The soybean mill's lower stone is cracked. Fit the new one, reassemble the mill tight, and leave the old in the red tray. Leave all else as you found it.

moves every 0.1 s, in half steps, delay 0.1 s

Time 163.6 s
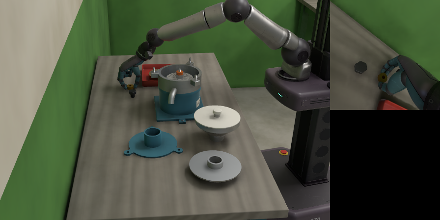C528 R463692659500600500400500497024t515525624i524564625m506563625r490540565l479539559e568605639

Rt502521494r500500497
Rr500500497l501500497
Rt501514496i499492498m500492497r500500497
Rr500500497l500500498
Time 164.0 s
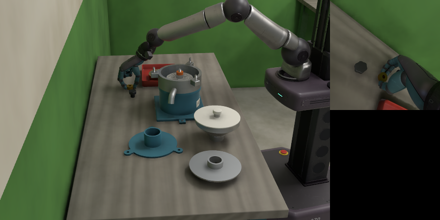C528 R463692659500600500400500497022t516527624i523565625m505563625r490540561l479539556e568605639

Rt500514496r500501497l500500498
Rl500501498
R502496500
Ri499493498r500501498l500501499
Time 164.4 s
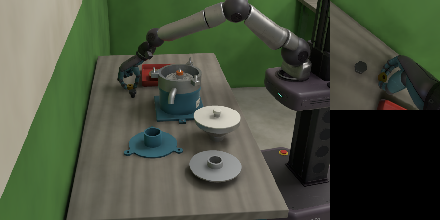C528 R463692659500600500400500497022t515526624i524565625m505563625r490541558l479540553e568605639

hold
hold
R502478500500498500500t500515496r499501499l500501499
R504454498500494500500
